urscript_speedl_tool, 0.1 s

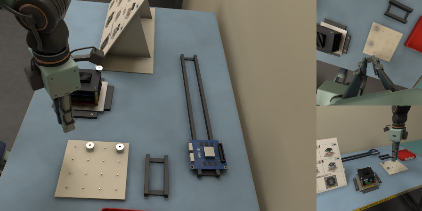R -161 545 445, 0 100 0, 57 0 -82, 18. Base. Camera 675, 7 73 68, 100 -9 0

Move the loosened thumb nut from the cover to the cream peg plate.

speedl(in_tool([-0.013, 0.070, 0.114, -0.03, 0.01, 1.04]), a=5)
rq_move(237)
set_base([0.000, 0.000, 0.00])
